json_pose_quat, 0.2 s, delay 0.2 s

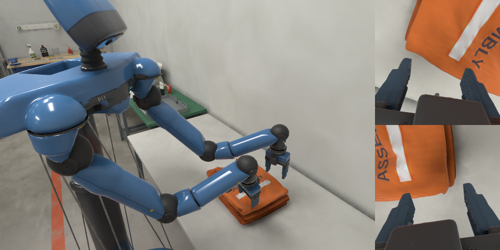R 526 166 175, 5 31 -95, 74 -65 -18, 68. L 632 361 178, 6 9 -99, -91 42 -1, 69. Base. Camera 561 -582 902, -32 83 -46, 94 34 -5
{"right": {"position": [0.526, 0.166, 0.175], "rotation": [0.136, -0.905, -0.395, -0.086], "gripper": 0.068}, "left": {"position": [0.632, 0.361, 0.178], "rotation": [0.048, -0.536, 0.842, 0.023], "gripper": 0.069}, "base": [0.000, 0.000, 0.000]}

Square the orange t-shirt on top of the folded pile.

{"right": {"position": [0.504, 0.157, 0.194], "rotation": [0.131, -0.898, -0.405, -0.111], "gripper": 0.077}, "left": {"position": [0.587, 0.403, 0.195], "rotation": [0.077, -0.641, 0.764, -0.008], "gripper": 0.078}}
